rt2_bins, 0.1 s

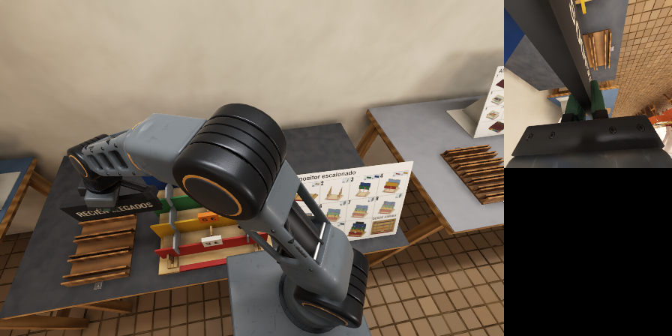R 330 469 328, 0 34 -94, -100 0 0, 12. Base. Camera 12 155 848, 57 -10 -81, -17 -99 0

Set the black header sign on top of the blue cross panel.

0 136 112 134 128 128 128 255 128 128 128
